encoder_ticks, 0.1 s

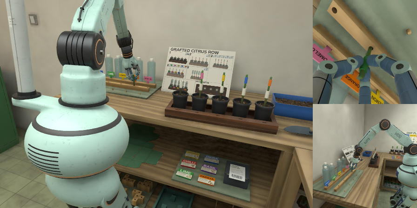R joints -15 43 93 -25 24 -70, 594 128 89, 30 -7 -95, -26 95 -15, 8, tips 0 -11 146, 11 6 147, -11 6 147. Torso joints 306. Base. Camera -594 -481 474, 86 33 -39, 36 -93 2
1874,2539,3104,1768,2325,1251,8,0,-11,146,11,6,147,-11,6,147,306,0,0,2048

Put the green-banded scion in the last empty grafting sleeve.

1873,2521,3106,1782,2340,1236,0,0,-3,142,0,1,141,0,0,140,306,0,0,2048
